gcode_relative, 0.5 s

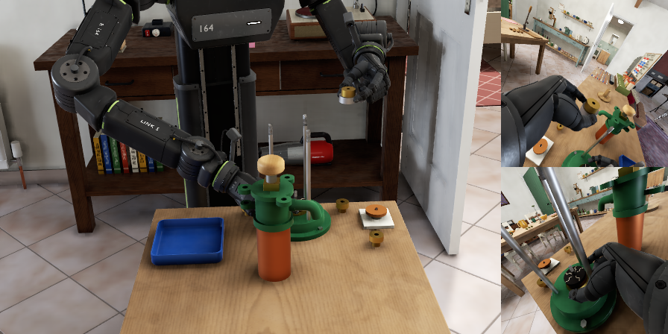R 542 -16 50, -3 85 -53, 100 3 0, 34, tips 12 7 105, 12 72 105, 5 37 62, -8 34 56, -18 33 50. L 566 103 262, 37 -84 -41, -92 -40 0, 14, tips 14 -21 104, 13 -57 105, 5 -38 52, -9 -36 47, -18 -35 43. Base. Camera 1574 -374 649, -87 24 -43, 29 96 -4

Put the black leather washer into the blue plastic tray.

T1 G91 G1 X0.2 Y2.3 Z0.0
T2 G91 G1 X12.4 Y36.0 Z-94.1 A-0.1 B0.2 C0.2 S0.0
T2 M100 (thumb) -1.1 -0.6 -0.7
T2 M100 (ring) 0.1 -0.9 -0.9
